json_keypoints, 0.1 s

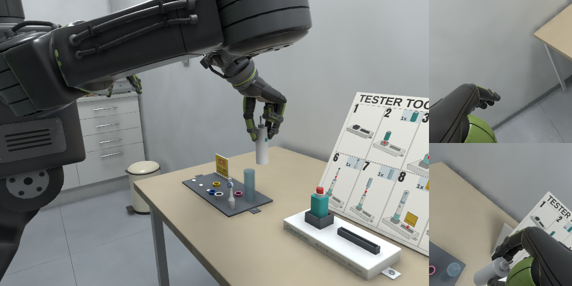R 473 -187 194, 0 0 -100, 100 -2 0, 22, tips 15 27 124, 24 64 126, 7 63 125, -10 41 56, -22 42 51. L 355 470 252, 0 0 -100, -100 0 0, 96, tips 15 12 123, 21 -106 124, 4 -106 125, -13 -107 122, -28 -104 102. Base. Camera 17 -721 379, 50 82 -28, 84 -53 -5
{"right": {"points": [473.4, -186.6, 314.3, 452.2, -186.4, 194.3, 493.9, -187.2, 194.2], "thumb": [14.7, 26.8, 124.3], "index": [24.4, 64.0, 125.8], "middle": [6.6, 63.1, 125.0], "ring": [-10.2, 41.5, 56.2], "little": [-21.9, 42.1, 51.1]}, "left": {"points": [355.6, 470.1, 372.2, 297.4, 469.9, 252.3, 413.4, 469.9, 252.1], "thumb": [15.0, 12.0, 123.1], "index": [21.1, -105.7, 124.2], "middle": [4.0, -106.2, 125.3], "ring": [-12.6, -106.9, 121.5], "little": [-28.2, -104.4, 102.2]}, "base": [0.0, 0.0, 0.000]}

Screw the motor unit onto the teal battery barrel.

{"right": {"points": [482.3, -237.3, 320.9, 468.4, -237.0, 201.0, 495.3, -238.5, 200.9], "thumb": [17.7, 40.3, 120.8], "index": [22.4, 55.4, 122.9], "middle": [6.3, 58.5, 123.2], "ring": [-10.3, 42.6, 55.7], "little": [-21.5, 42.2, 50.8]}, "left": {"points": [355.7, 470.3, 371.8, 297.4, 470.1, 251.9, 413.4, 470.1, 251.7]}, "base": [-0.1, -0.1, 0.000]}
